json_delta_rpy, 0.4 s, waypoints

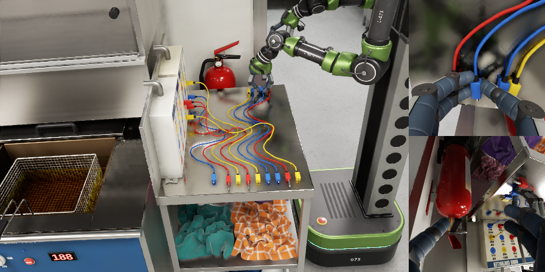R 345 -209 142, 62 29 -73, -42 91 0, 71, tips 0 -45 145, 12 44 147, -12 44 147. L 423 -28 23, -4 -16 -99, 100 -1 -4, 7, tips 0 12 144, 12 -12 146, -12 -13 147. Base. Camera 580 1410 878, 6 -80 -60, -100 0 -9

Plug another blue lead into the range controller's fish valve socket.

{"right": {"position": {"x": -0.1, "y": 0.0, "z": 0.1}, "index": {"index_x": 0.0, "index_y": 0.4, "index_z": 0.1}, "middle": {"middle_x": 0.0, "middle_y": 0.3, "middle_z": 0.1}}, "left": {"position": {"x": 15.6, "y": 23.7, "z": 75.9}, "rotation": {"roll": -0.8, "pitch": 1.3, "yaw": 15.1}, "grip": 0.00, "thumb": {"thumb_x": 0.0, "thumb_y": -19.3, "thumb_z": -9.6}, "index": {"index_x": 0.0, "index_y": 15.7, "index_z": -6.7}, "middle": {"middle_x": 0.0, "middle_y": 17.9, "middle_z": -8.0}}, "base": {"forward": 0.2, "left": 0.0, "turn_left": 0.0}}
